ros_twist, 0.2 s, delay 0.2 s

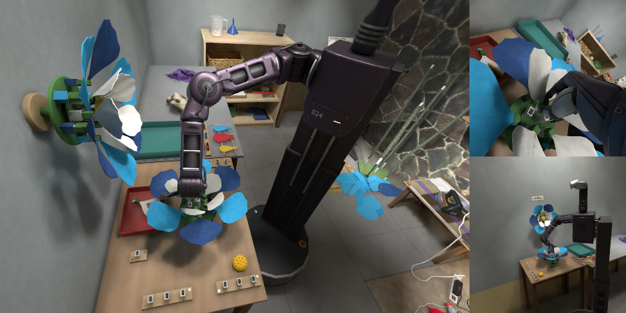R 447 -284 159, 0 0 -100, -67 -74 0, 4, tips 13 27 104, 13 50 106, 5 38 55, -9 35 49, -18 35 44. Base. Camera 742 70 809, -61 -37 -70, -60 80 10

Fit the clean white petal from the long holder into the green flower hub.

twist: {linear: {x: 0.001, y: 0.006, z: -0.037}, angular: {x: 0.00, y: 0.00, z: 0.00}}
gripper: {position: 0.000}
thumb: {thumb_x: 0.000, thumb_y: 0.000, thumb_z: 0.000}
index: {index_x: 0.000, index_y: 0.000, index_z: 0.000}
middle: {middle_x: 0.000, middle_y: 0.000, middle_z: 0.000}
ring: {ring_x: 0.000, ring_y: 0.000, ring_z: 0.000}
little: {little_x: 0.000, little_y: 0.000, little_z: 0.000}
cmd_vel: {linear: {x: 0.000, y: 0.000}, angular: {z: 0.00}}
